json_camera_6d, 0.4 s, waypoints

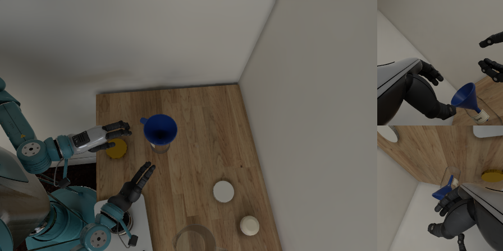R -113 131 783, 64 -76 -11, -6 -19 98, 28, tips 15 25 124, 21 68 125, 4 68 126. L -206 38 802, 51 2 86, -72 55 42, 59, tips 15 -10 124, 21 -84 126, 4 -84 125. Camera 993, 10 -42 -90
{"right": {"position": [-0.113, 0.131, 0.783], "rotation": [0.766, 0.619, 0.173, -0.065, -0.193, 0.979], "gripper": 0.028, "thumb": [0.015, 0.025, 0.124], "index": [0.021, 0.068, 0.125], "middle": [0.004, 0.068, 0.126]}, "left": {"position": [-0.206, 0.038, 0.802], "rotation": [0.467, 0.834, -0.294, -0.722, 0.552, 0.417], "gripper": 0.059, "thumb": [0.015, -0.010, 0.124], "index": [0.021, -0.084, 0.126], "middle": [0.004, -0.084, 0.125]}}

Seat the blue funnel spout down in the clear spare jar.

{"right": {"position": [-0.094, 0.118, 0.752], "rotation": [0.766, 0.619, 0.173, -0.065, -0.193, 0.979], "gripper": 0.050, "thumb": [0.015, 0.014, 0.124], "index": [0.021, 0.079, 0.125], "middle": [0.004, 0.079, 0.126]}, "left": {"position": [-0.206, 0.038, 0.802], "rotation": [0.467, 0.834, -0.294, -0.722, 0.552, 0.418], "gripper": 0.059, "thumb": [0.015, -0.010, 0.124], "index": [0.021, -0.084, 0.126], "middle": [0.004, -0.084, 0.125]}}
